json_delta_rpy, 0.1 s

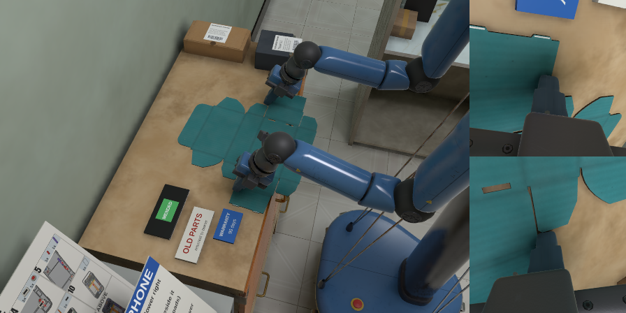R 537 -171 15, 43 0 -90, 90 -1 43, 0. L 544 167 18, 43 -1 -90, 90 -1 43, 0. Base. Camera 379 818 1040, 16 -58 -80, -96 -27 1

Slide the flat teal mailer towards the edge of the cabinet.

{"right": {"position": {"x": -0.3, "y": -0.2, "z": 0.1}}, "left": {"position": {"x": -0.7, "y": 0.1, "z": 0.0}}}
